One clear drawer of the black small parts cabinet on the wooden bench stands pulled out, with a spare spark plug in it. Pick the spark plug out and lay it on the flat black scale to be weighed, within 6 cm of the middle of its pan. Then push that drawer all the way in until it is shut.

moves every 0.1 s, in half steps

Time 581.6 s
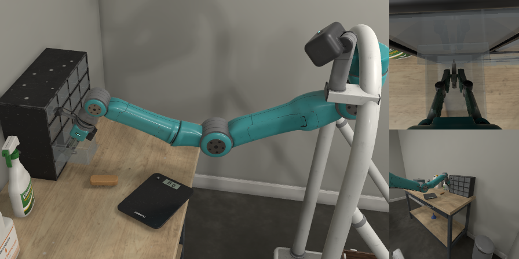C536 R405758575452587507514500599017

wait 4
R502496499
hold
hold
hold
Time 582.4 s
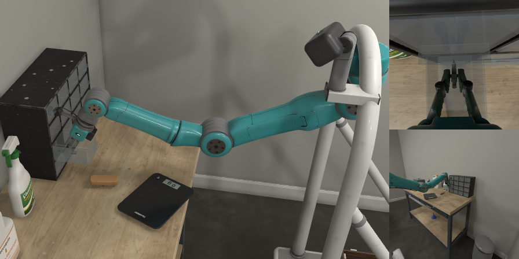C536 R405758575452587507514500599017

R511480499
R521460497
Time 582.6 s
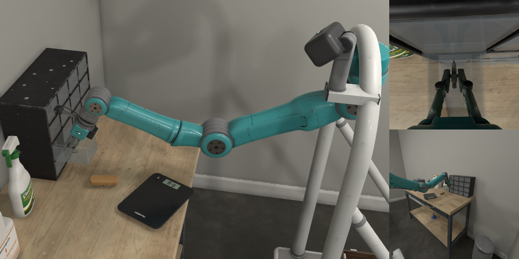C536 R407756575452587507514500599017

R532442496
R543430495
